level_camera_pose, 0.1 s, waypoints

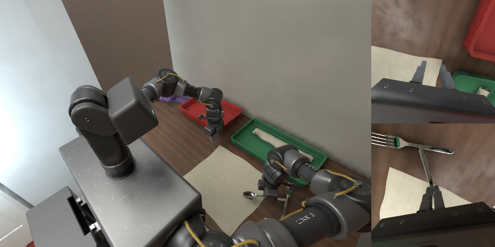R 280 873 414, 0 100 0, -17 0 -99, 7. L 90 846 756, 2 100 2, 73 -3 68, 34. Base. Camera 1755, -6 68 73, 100 9 0
R570718353500600500483500401007 L522711439502600502573497568034 B500500500

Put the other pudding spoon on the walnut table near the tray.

R558719372500600500455500411004 B499500500
